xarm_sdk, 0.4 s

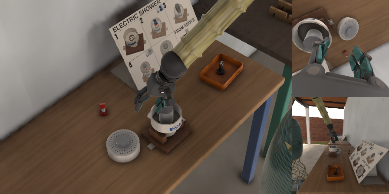R 614 156 200, 34 23 -91, 52 76 38, 68. Camera -161 826 1388, 51 -43 -75, -69 -72 -5
arm.set_servo_cartesian([613.7, 156.4, 199.9, 157.2, 7.9, 142.5])
arm.set_gripper_position(517)

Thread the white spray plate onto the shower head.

arm.set_servo_cartesian([635.6, 211.6, 188.0, 164.4, 24.4, 183.6])
